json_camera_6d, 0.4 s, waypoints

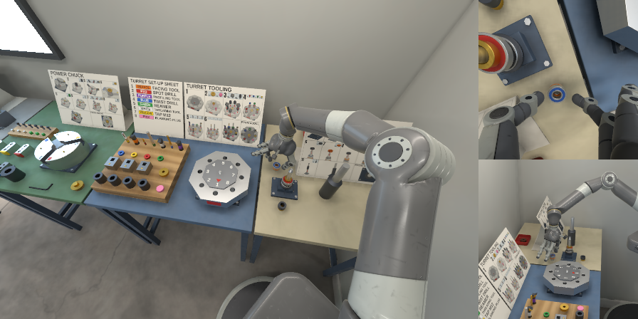R 182 12 910, -3 60 80, -82 -48 32, 52, tips 0 -39 176, 30 117 163, 0 37 178, -30 119 162. Base. Head 46 52. Camera 1636, 0 -61 -79
{"arm": {"position": [0.182, 0.012, 0.910], "rotation": [-0.575, 0.643, -0.505, -0.817, -0.477, 0.324], "gripper": 0.052, "thumb": [0.000, -0.039, 0.176], "index": [0.030, 0.117, 0.163], "middle": [0.000, 0.037, 0.178], "ring": [-0.030, 0.119, 0.162]}, "base": [0.000, 0.000, 0.000], "head": [0.801, 0.908]}

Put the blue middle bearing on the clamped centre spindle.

{"arm": {"position": [0.184, 0.019, 0.918], "rotation": [-0.574, 0.644, -0.505, -0.818, -0.476, 0.323], "gripper": 0.042, "thumb": [0.000, -0.034, 0.176], "index": [0.030, 0.125, 0.156], "middle": [0.000, 0.032, 0.178], "ring": [-0.030, 0.124, 0.157]}, "base": [0.000, 0.000, 0.000], "head": [0.801, 0.908]}
